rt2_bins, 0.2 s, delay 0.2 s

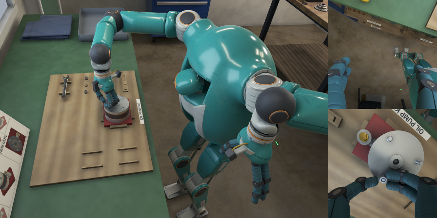R 435 -154 90, 0 1 -100, -41 91 1, 13, tips 0 -16 130, 12 14 130, -12 14 131. L 233 399 265, 1 0 -100, 0 -100 0, 126, tips 0 75 145, 12 -74 147, -12 -74 147. Base. Camera 602 619 822, -36 -62 -69, -90 43 7

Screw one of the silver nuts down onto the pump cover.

0 128 128 128 128 128 210 228 128 128 128 128 128 128 128 128 128 128 128 128 128 128 128 0 128 128 128 128 128 128 128 128 128 128 128 128
